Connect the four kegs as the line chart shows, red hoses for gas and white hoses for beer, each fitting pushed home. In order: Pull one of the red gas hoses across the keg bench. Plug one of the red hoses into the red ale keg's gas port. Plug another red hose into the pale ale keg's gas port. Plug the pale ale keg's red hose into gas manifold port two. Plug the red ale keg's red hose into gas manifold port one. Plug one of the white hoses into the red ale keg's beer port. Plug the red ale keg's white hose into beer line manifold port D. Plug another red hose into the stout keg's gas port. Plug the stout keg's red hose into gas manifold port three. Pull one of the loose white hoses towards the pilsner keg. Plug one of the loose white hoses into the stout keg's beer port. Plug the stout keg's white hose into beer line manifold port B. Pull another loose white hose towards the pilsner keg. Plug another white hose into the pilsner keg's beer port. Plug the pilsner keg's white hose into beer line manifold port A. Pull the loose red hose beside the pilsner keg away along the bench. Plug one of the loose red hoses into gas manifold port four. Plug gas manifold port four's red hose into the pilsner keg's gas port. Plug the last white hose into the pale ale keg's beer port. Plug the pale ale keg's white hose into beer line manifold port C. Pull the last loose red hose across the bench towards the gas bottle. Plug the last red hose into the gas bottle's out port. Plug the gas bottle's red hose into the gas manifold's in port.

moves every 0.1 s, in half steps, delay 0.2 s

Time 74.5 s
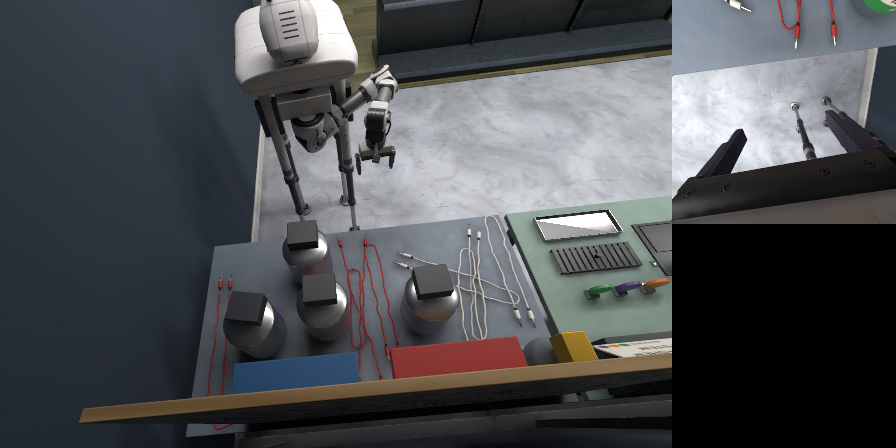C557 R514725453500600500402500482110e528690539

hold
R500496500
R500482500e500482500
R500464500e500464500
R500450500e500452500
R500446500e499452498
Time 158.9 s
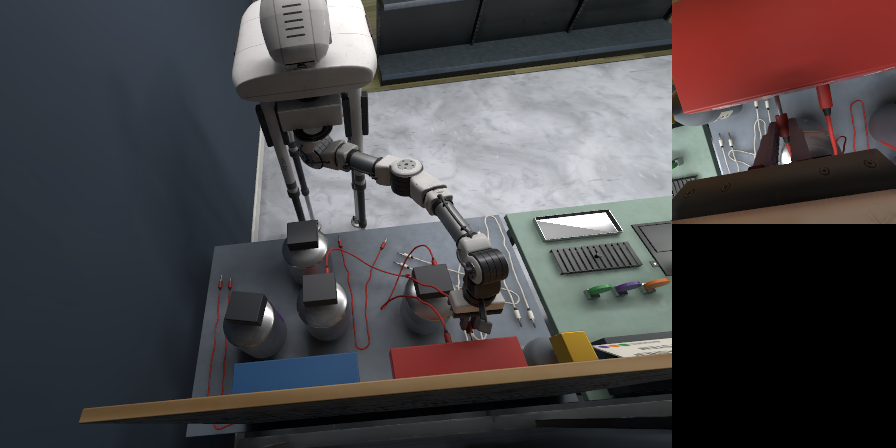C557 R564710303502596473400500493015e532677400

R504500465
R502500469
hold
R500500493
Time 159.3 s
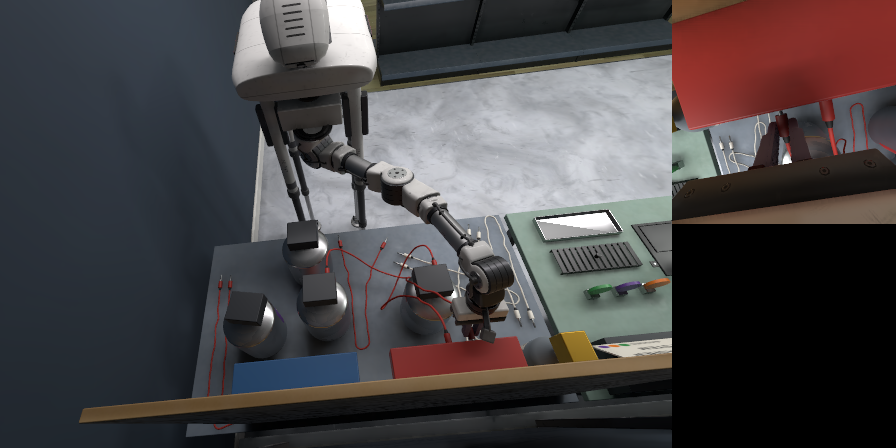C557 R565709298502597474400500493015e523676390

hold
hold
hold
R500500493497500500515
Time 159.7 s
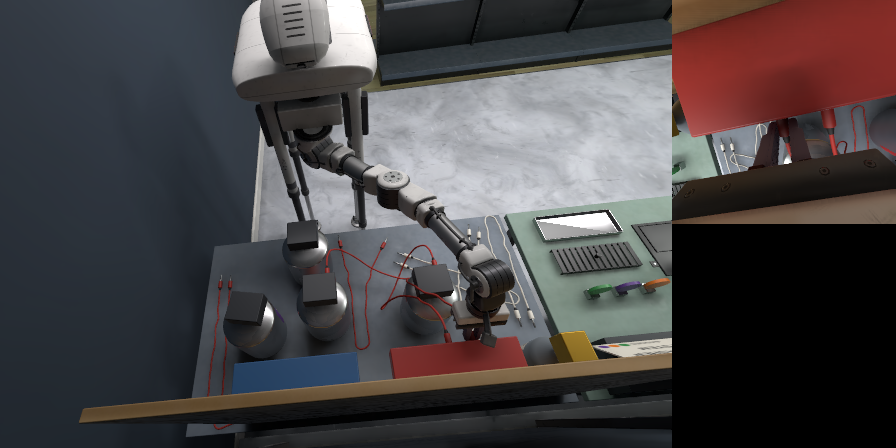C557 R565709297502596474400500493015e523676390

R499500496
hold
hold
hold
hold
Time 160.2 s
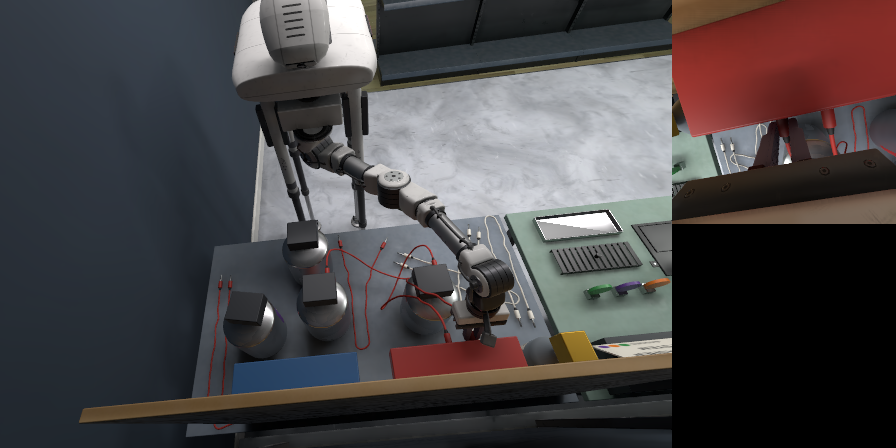C557 R565709297502596473400500492023e524676390

hold
hold
hold
R500488507
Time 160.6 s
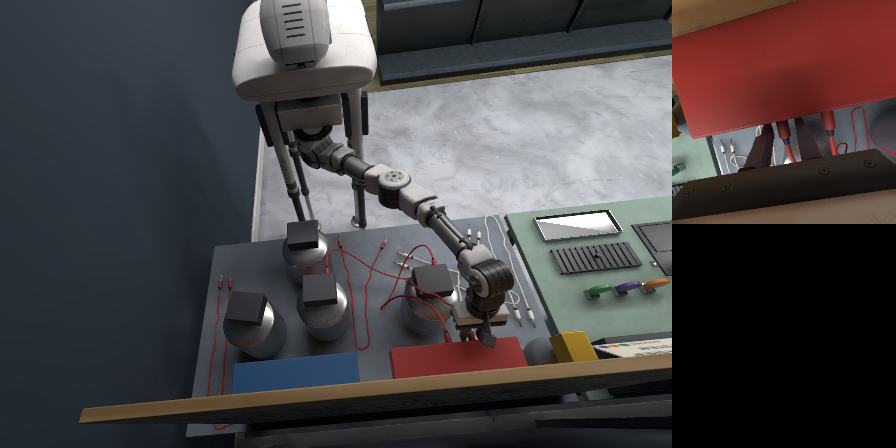C557 R565709296502596473400500493030e524676391

R499472518
R498452534
R496448545e540474557
R496464558e554482575
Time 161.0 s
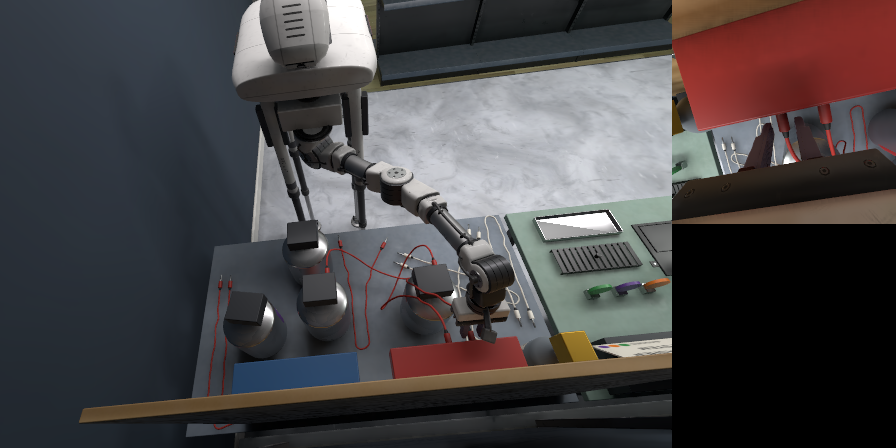C557 R564704300503596473400500493030e528674395

R495490564500500503500e559496586
R495506554500500503500
R495508536
R496506518
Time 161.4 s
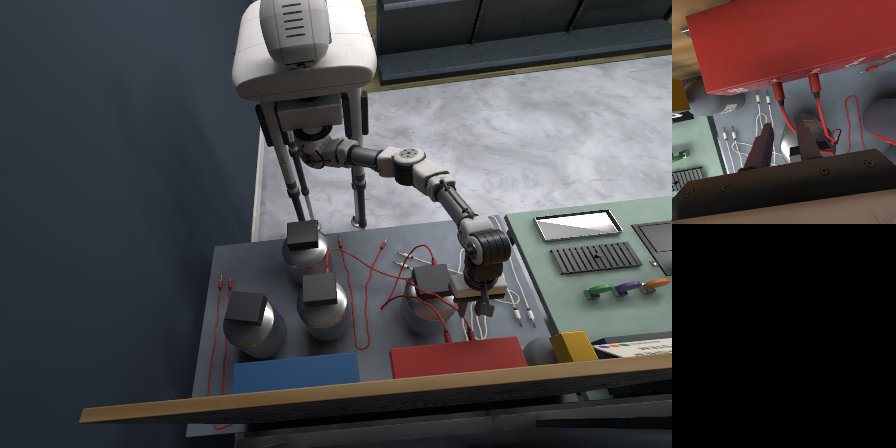C557 R564700312502596472400500492030e539672410

hold
R500502500
hold
hold
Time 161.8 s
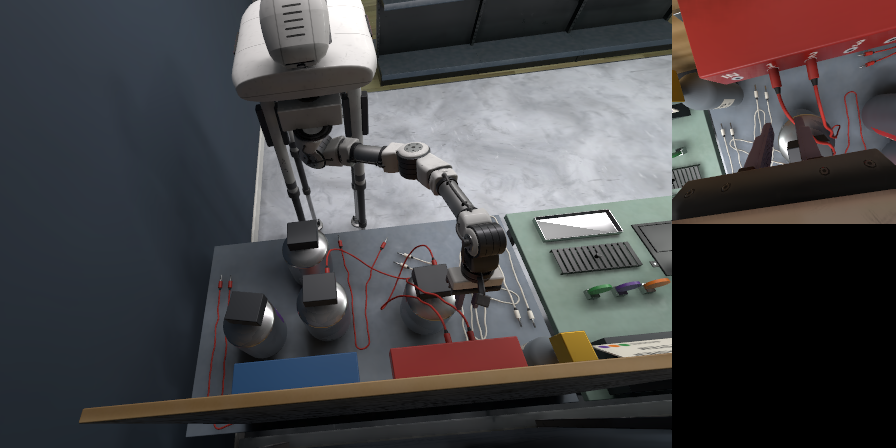C557 R563701314502596472400500492030e540673413

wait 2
B501502500
B502507500
B505514500
B508522500
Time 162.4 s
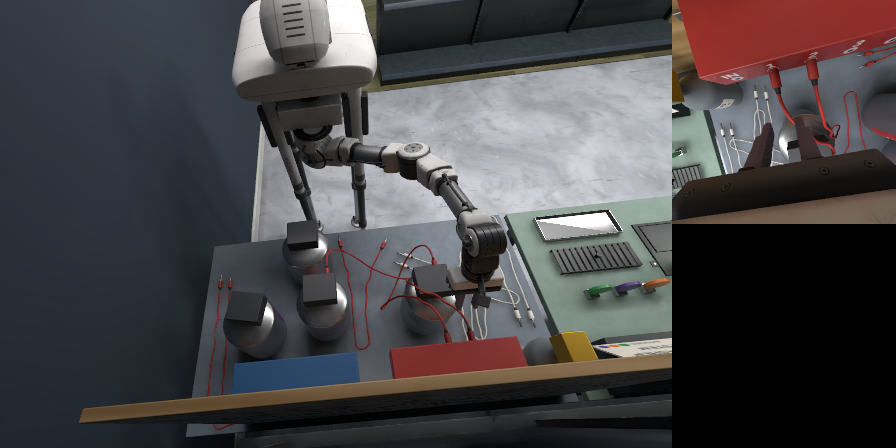C557 R564701313502596472400500492030e541673413

B511529500
B512535500
B513539500
B514542500
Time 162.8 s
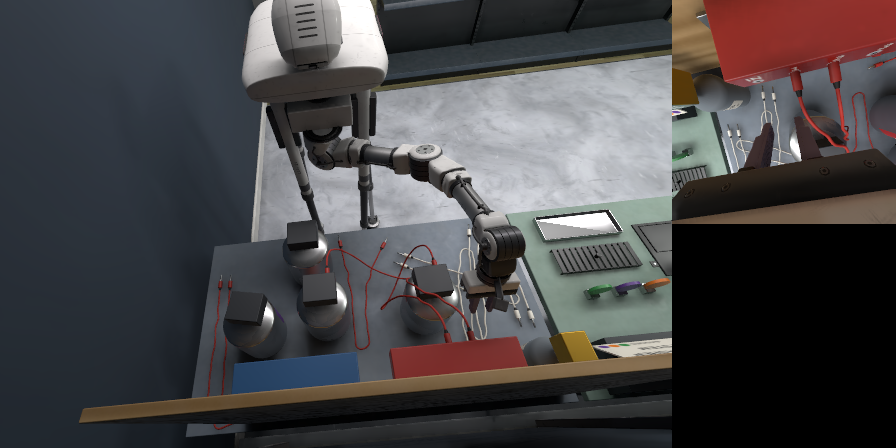C557 R575701310502596473400500492030e552673410

B515542500
B515541500
B514538500
B512534500
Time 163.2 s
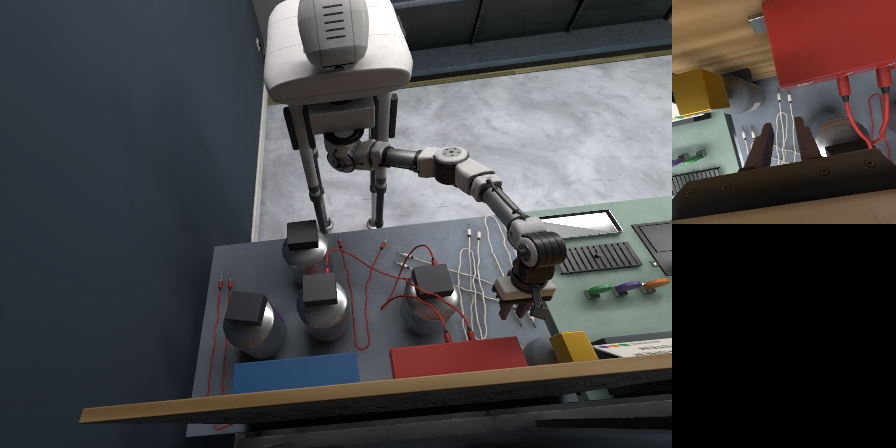C557 R593701306502596473400500492030e570673405

B510528500
B507522500
B505514500
B502507500
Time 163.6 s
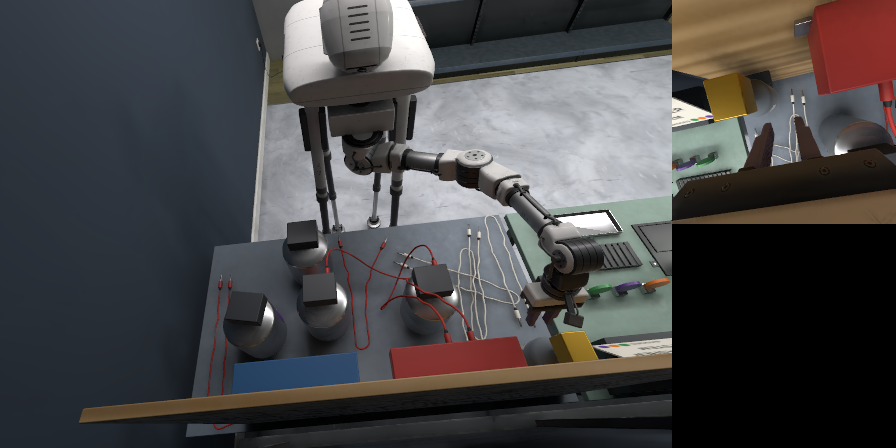C557 R605701303502596473400500492030e582673402

hold
hold
hold
hold
